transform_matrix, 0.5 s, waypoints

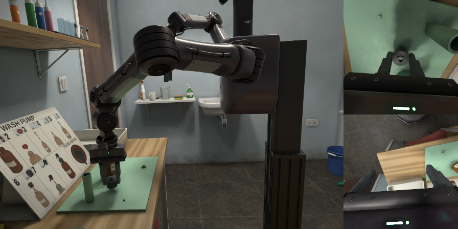R 387 -173 354, 3 1 -100, -2 100 1, 110. L 511 284 47, 0 0 -100, 97 24 0, 35. Base. Camera 165 951 415, 18 -96 -21, -98 -18 -5
right matrix: -0.999 -0.025 0.031 0.387 -0.024 1.000 0.013 -0.173 -0.031 0.013 -0.999 0.354; gripper: 0.110
left matrix: -0.243 0.970 -0.001 0.511 0.970 0.243 0.000 0.284 0.000 -0.001 -1.000 0.047; gripper: 0.035
base: 0.000 0.000 0.000

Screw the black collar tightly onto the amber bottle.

right matrix: -0.860 -0.345 0.376 0.434 -0.265 0.931 0.249 -0.034 -0.436 0.115 -0.892 0.263; gripper: 0.080
left matrix: -0.716 0.698 0.005 0.517 0.698 0.716 -0.002 0.273 -0.005 0.002 -1.000 0.166; gripper: 0.029
